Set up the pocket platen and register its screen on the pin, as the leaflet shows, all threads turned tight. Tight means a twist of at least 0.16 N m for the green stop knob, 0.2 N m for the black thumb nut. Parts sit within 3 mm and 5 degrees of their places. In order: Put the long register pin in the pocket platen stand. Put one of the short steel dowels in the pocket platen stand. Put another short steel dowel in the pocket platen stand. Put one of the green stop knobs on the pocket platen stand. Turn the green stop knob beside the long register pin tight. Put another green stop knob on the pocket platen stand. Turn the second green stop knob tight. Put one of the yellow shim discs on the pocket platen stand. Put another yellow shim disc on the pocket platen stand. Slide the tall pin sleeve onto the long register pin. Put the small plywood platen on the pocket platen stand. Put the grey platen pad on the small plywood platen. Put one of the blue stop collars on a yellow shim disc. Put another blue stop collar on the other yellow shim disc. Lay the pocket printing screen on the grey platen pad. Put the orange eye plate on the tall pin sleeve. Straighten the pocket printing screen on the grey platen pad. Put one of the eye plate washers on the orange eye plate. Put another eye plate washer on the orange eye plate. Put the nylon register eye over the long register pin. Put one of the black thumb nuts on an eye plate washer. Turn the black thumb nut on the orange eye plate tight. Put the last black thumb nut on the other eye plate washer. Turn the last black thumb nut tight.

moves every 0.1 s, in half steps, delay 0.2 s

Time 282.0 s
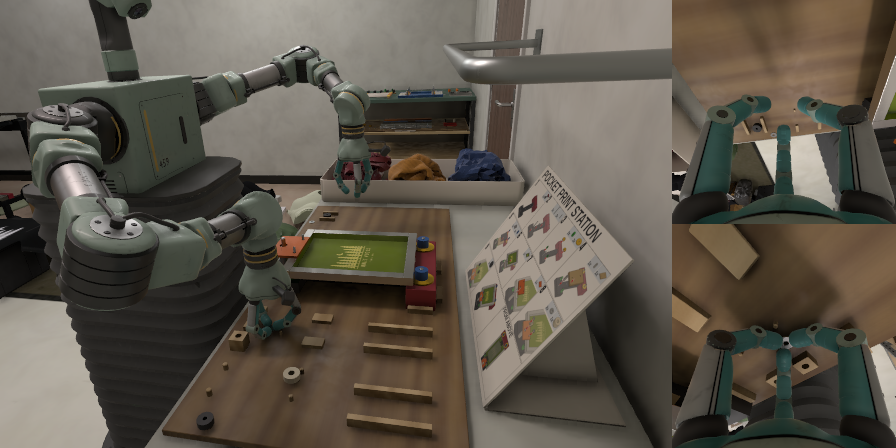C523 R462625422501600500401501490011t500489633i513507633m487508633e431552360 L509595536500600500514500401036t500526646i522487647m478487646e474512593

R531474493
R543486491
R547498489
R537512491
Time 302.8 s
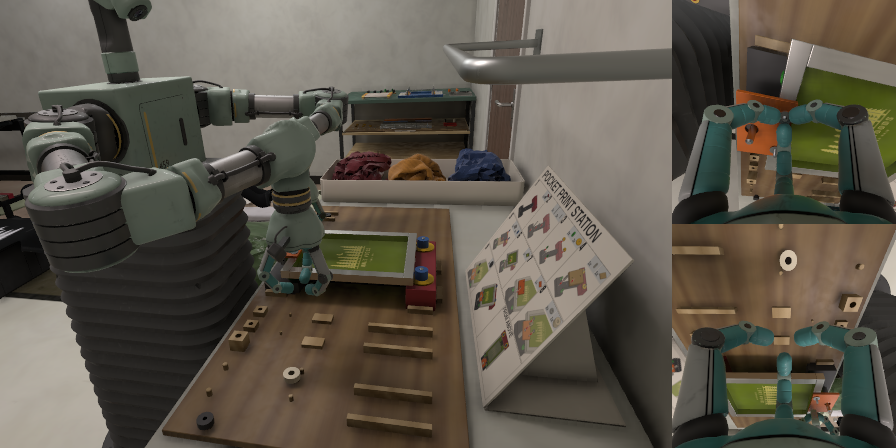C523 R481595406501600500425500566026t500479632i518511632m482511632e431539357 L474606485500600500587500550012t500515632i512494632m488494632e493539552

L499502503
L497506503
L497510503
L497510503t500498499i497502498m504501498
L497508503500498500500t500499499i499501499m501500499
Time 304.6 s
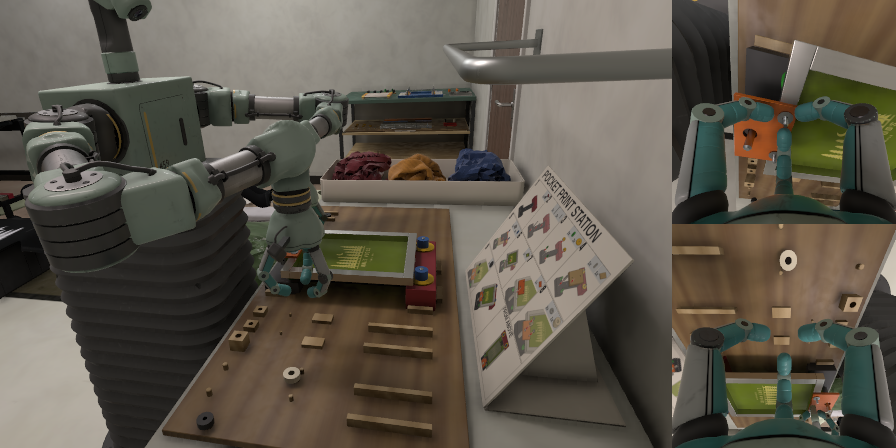C523 R481595406501600500425500566058t500463644i533519644m468518644e431539357 L474608485500600500586500551026t500521632i518490632m482490632e493541552

Rt500481497i517509497m483510497
Ri507504498
hold
hold
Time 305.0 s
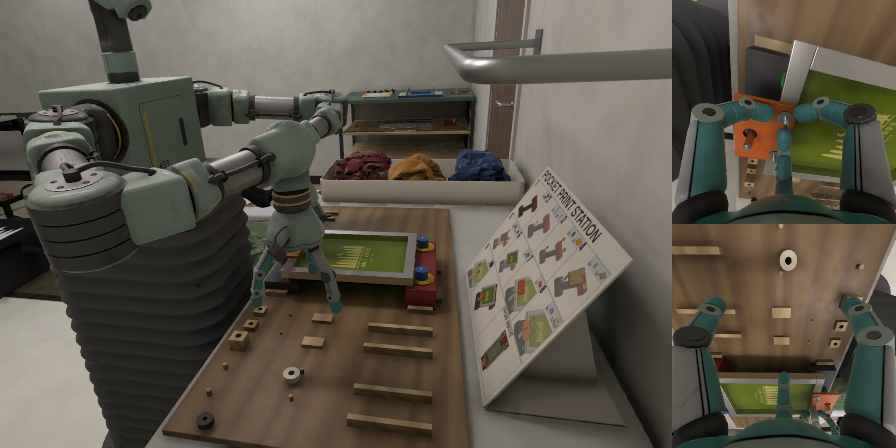C523 R481595406501600500425500566142t500420647i569540647m431540647e431539357 L474608485500600500586500551026t500521632i518490632m482490632e493541552

R497502497500496500500 L499490503
R494508489500492500500t500505500i496498500m503498500 L499480503
R490520474500484500500t500513500i490494500m510494500 L499462504
R486532461500476500500t500512500i490494500m510494500 L503444508
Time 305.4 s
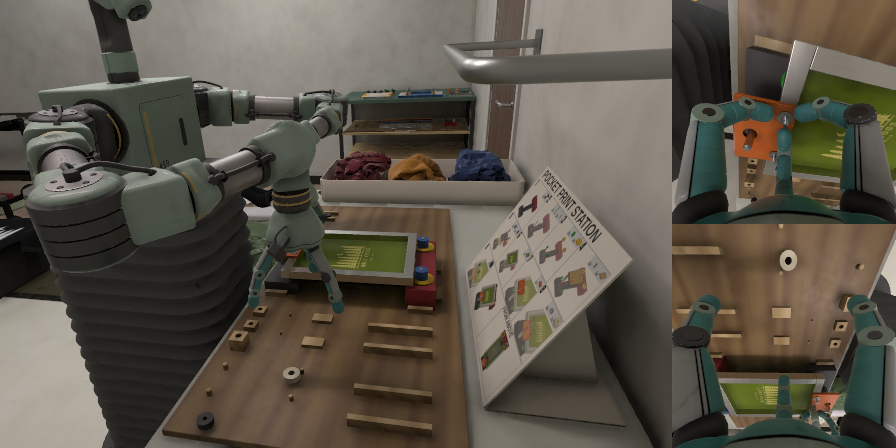C523 R480595406501600500425500566142t500418647i571541647m430541647e430539356 L474608485500600500586500551026t500521632i518490632m482490632e493540552

R483548447500468500500t500509499i491495499m509495499 L511432519
R480558439500462500500t500506500i491495500m509495500 L524426536
R479564437500460500500t500505500i490494500m509495500 L540436564
R480562439500460500500t500505500i490494500m510494500 L556448588
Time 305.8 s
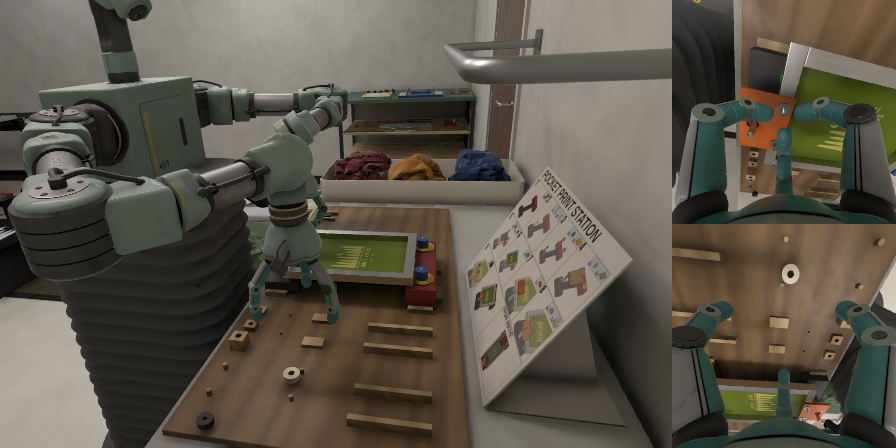C523 R479601400500600500417500556118t500433646i558533647m442534647e424541353 L475600487500600500586500551026t500521632i518490632m482490632e493534555

R484554450499466498500t500506500i490494500m509494500 L569466609
R486544462499472498500t500507500i490494500m510494500 L576478621
R490530474497482499500t500508500i490494500m510494500 L580488626
R494518483498488501500t500509500i490494500m510494500 L583494627
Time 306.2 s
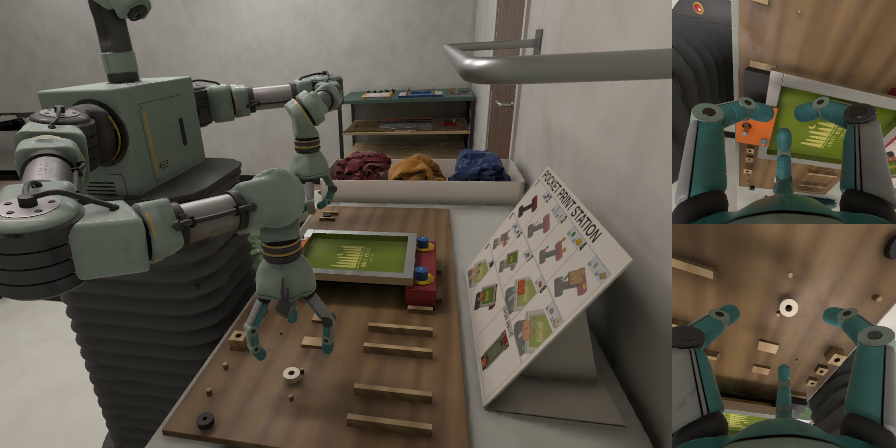C523 R476610391500600501407500537095t500440647i546526647m453527647e418544350 L484592499500600500586500551026t500521632i518490632m482490632e488529572

Rt500509500i490494500m510494500 L583502627
R497502497t500508500i489494500m511494500 L582510626
Rt500511500i491495500m510495500 L575512617
Rt500512500i495497500m505497500 L565514602
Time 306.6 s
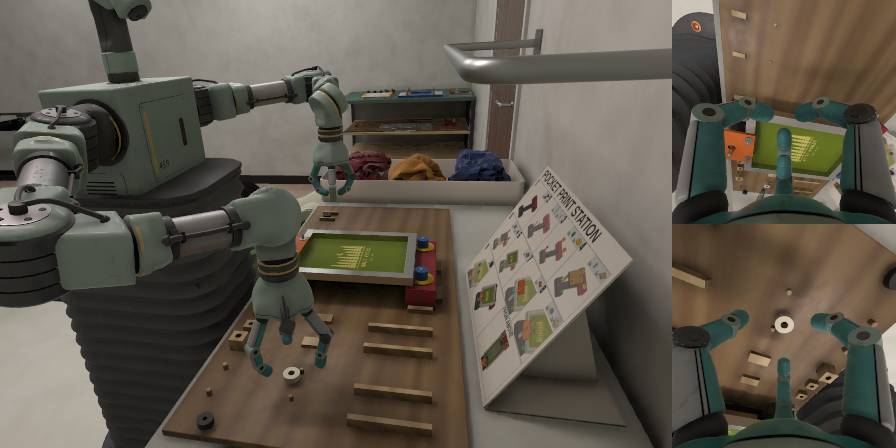C523 R475614388500600500405500531069t500451647i534519647m465520647e417545350 L497592519499600500586501551026t500521632i518490632m482490632e480527589

Rt500512500i497498500m503498500 L548512578
Rt500501499i497498499m503498499 L533508554
Rt500503499i493496498m508496498 L517506530
Rt500501500i499500500m501499500 L507502514
